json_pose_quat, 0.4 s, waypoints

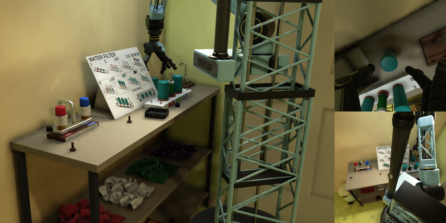R 665 296 975, 1 -3 -100, 34 -94 3, 81, tips 0 -53 176, 30 122 159, 0 51 178, -30 125 157. Camera -1373 762 1400, 92 -25 -30, -25 -97 3
{"arm": {"position": [0.665, 0.296, 0.975], "rotation": [0.014, 0.985, 0.171, 0.003], "gripper": 0.081, "thumb": [0.000, -0.053, 0.176], "index": [0.030, 0.122, 0.159], "middle": [0.000, 0.051, 0.178], "ring": [-0.030, 0.125, 0.157]}}

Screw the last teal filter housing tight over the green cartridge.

{"arm": {"position": [0.665, 0.297, 0.971], "rotation": [0.013, 0.985, 0.170, 0.004], "gripper": 0.076, "thumb": [0.000, -0.050, 0.176], "index": [0.030, 0.125, 0.157], "middle": [0.000, 0.048, 0.178], "ring": [-0.030, 0.124, 0.157]}}
